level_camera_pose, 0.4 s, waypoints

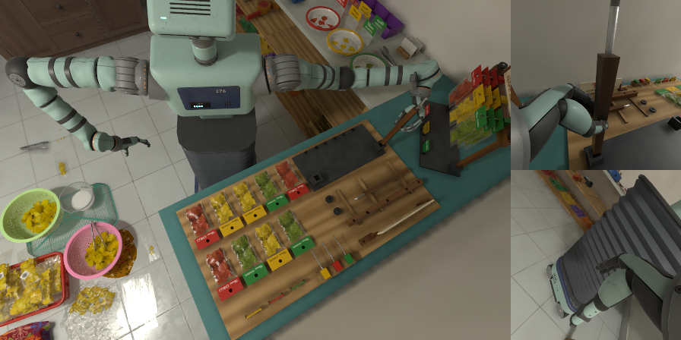R -497 1037 555, 0 100 -1, 82 1 57, 81, tips 13 -10 103, 18 89 104, 3 90 105. L 572 771 534, -64 67 -36, -50 -1 86, 14, tips 12 -26 104, 18 -51 105, 4 -52 105. Base. Camera 1749, 4 91 41, 100 -4 0
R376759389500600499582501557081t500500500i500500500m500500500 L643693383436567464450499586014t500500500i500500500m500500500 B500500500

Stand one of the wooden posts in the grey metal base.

R376759388500600499582501557081 L643693383436568464450499586000t502488496i499507498m500503499
